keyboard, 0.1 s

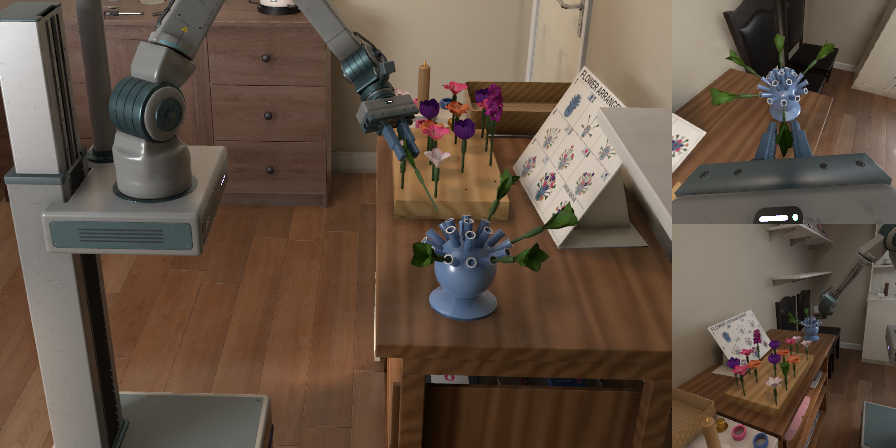R 137 660 1618, 38 56 -73, -89 0 -46, 20. Base. Camera 889, 0 45 89, 100 0 0

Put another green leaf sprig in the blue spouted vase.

> d3 f8 s5 x9
